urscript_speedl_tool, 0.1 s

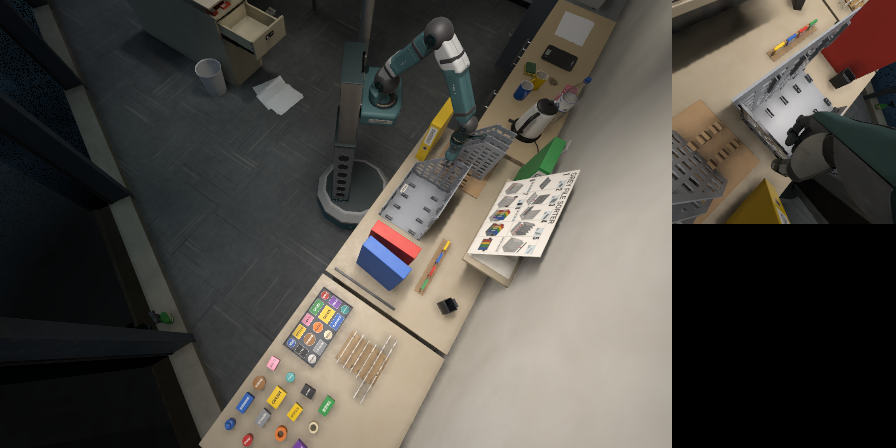R 585 1226 846, 30 80 53, -41 60 -68, 14, tips 16 44 123, 23 72 99, 4 73 105. Base. Camera 2286, 3 93 36, 100 -3 0

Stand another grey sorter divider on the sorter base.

speedl(in_tool([0.063, -0.138, -0.039, 0.00, -0.01, -0.03]), a=5)
rq_move(218)
set_thumb([0.000, 0.000, 0.000])
set_index([0.000, 0.000, 0.000])
set_middle([0.000, 0.000, 0.000])
set_base([0.000, 0.000, 0.00])
